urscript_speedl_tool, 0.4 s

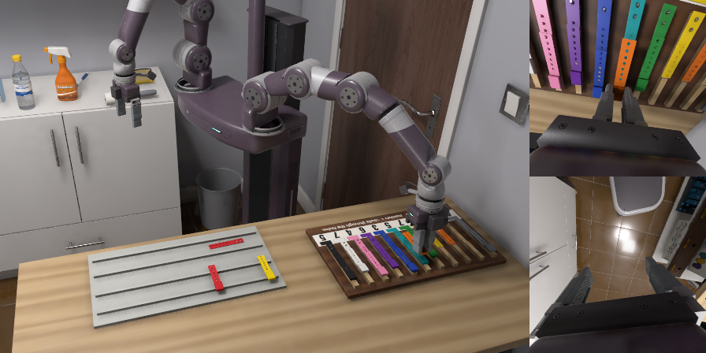R -420 770 1581, -1 100 0, 65 1 -76, 94. L 445 880 1085, 3 100 -9, 95 0 32, 19. Base. Camera 950, 2 53 85, 100 -3 0

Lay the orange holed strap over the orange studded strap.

speedl(in_tool([0.003, 0.001, -0.001, 0.00, 0.00, 0.00]), a=5) # right
rq_move(0) # right
speedl(in_tool([0.000, 0.003, 0.000, 0.00, 0.00, 0.00]), a=5) # left
rq_move(255) # left
set_base([-0.229, 0.094, 0.003])
